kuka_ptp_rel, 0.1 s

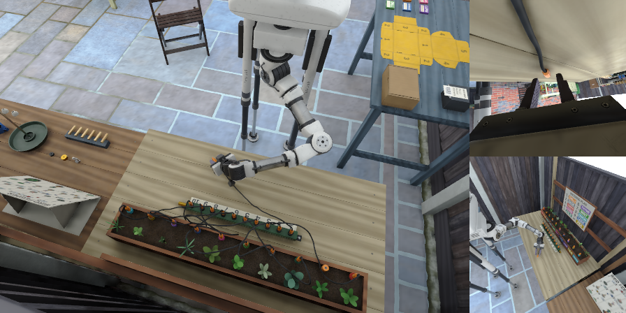R joints -55 69 101 112 -114 -71 -105, 567 -182 29, -45 -62 -64, 81 -59 0, 34. Torso joints 653. Base. Camera 1146 114 1151, -48 -16 -86, -29 96 -2

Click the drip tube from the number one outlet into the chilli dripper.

PTP_REL {A1 0.06, A2 -0.22, A3 0.23, A4 -0.23, A5 0.22, A6 0.10, A7 0.20}
GRIP(22.1)
